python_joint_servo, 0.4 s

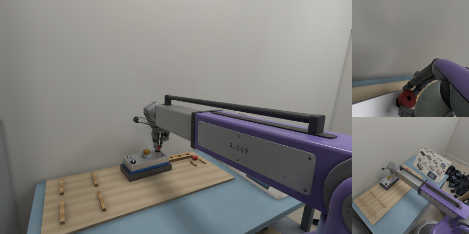R joints -15 87 224 -28 -62 54, 835 137 108, 0 2 -100, 86 -51 -1, 23, tips 15 28 121, 25 66 123, 6 66 122, -8 28 67, -17 30 58. Torso joints 709. Base. Camera -63 308 473, 94 -27 -23, -27 -96 4
arm.servo_j([-0.253, 1.516, 0.224, -0.487, -1.083, 0.935])
arm.gripper.move(0.023)
arm.move_thumb(0.015, 0.028, 0.121)
arm.move_index(0.025, 0.066, 0.123)
arm.move_middle(0.006, 0.066, 0.122)
arm.move_ring(-0.008, 0.028, 0.067)
arm.move_little(-0.017, 0.030, 0.058)
torso.move(0.709)
base.move(0.000, 0.000, 0.000)

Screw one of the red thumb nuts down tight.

arm.servo_j([-0.303, 1.519, 0.271, -0.638, -1.395, 1.428])
arm.gripper.move(0.008)
arm.move_thumb(0.018, 0.048, 0.115)
arm.move_index(0.022, 0.054, 0.120)
arm.move_middle(0.005, 0.058, 0.119)
arm.move_ring(-0.008, 0.028, 0.064)
arm.move_little(-0.016, 0.031, 0.058)
